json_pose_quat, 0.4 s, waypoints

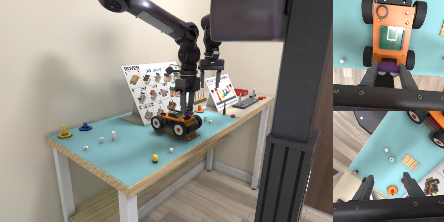R 296 -226 180, 0 0 -100, 71 71 0, 61. L 270 -3 121, 0 0 -100, 1 -100 0, 43. Base. Camera -200 694 364, 61 -74 -29, -77 -64 1
{"right": {"position": [0.296, -0.226, 0.180], "rotation": [0.001, -0.383, -0.924, 0.000], "gripper": 0.061}, "left": {"position": [0.270, -0.003, 0.121], "rotation": [0.001, -1.000, -0.006, 0.000], "gripper": 0.043}, "base": [0.000, 0.000, 0.000]}

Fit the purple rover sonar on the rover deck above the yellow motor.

{"left": {"position": [0.271, -0.004, 0.117], "rotation": [-0.002, -1.000, -0.002, -0.002], "gripper": 0.032}}
